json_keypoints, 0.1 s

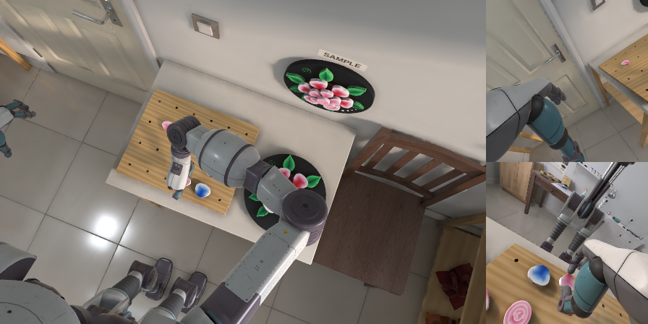R 444 8 60, 0 0 -100, -100 5 0, 17, tips 24 31 134, 25 83 136, 9 54 83. L 379 522 235, 1 0 -100, -100 0 -1, 119, tips 22 14 152, 30 -130 154, 6 -130 154. Base. Camera 288 -267 1412, 21 8 -97, 36 -93 0
{"right": {"points": [444.5, 7.9, 180.1, 462.9, 6.6, 60.1, 425.8, 8.6, 60.1], "thumb": [24.1, 31.1, 133.9], "index": [25.5, 83.1, 135.7], "middle": [8.9, 54.4, 83.1]}, "left": {"points": [378.5, 521.9, 354.8, 309.9, 522.1, 234.2, 448.9, 522.0, 235.3], "thumb": [21.5, 13.6, 151.9], "index": [29.9, -129.6, 153.6], "middle": [5.8, -130.1, 154.5]}, "base": [0.0, 0.0, 0.000]}

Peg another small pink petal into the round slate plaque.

{"right": {"points": [452.7, -35.1, 198.1, 463.2, -39.1, 78.1, 441.8, -31.7, 78.1], "thumb": [24.3, 38.0, 131.3], "index": [26.8, 75.5, 133.1], "middle": [8.9, 54.4, 79.1]}, "left": {"points": [378.3, 520.8, 355.3, 309.7, 521.2, 234.8, 448.7, 521.1, 235.8]}}
